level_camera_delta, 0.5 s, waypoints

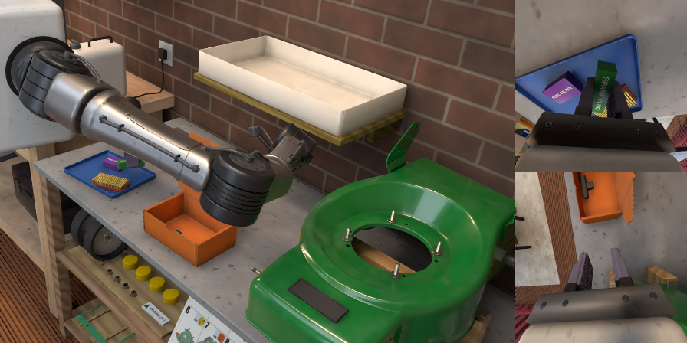R 54 691 1134, -38 86 33, 66 0 75, 32. L -337 901 1601, 0 100 0, 39 0 -92, 23. Base. Camera 960, 4 49 87, 100 -8 0

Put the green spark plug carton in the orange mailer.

R500500499 L544455382500485500498 B500500500
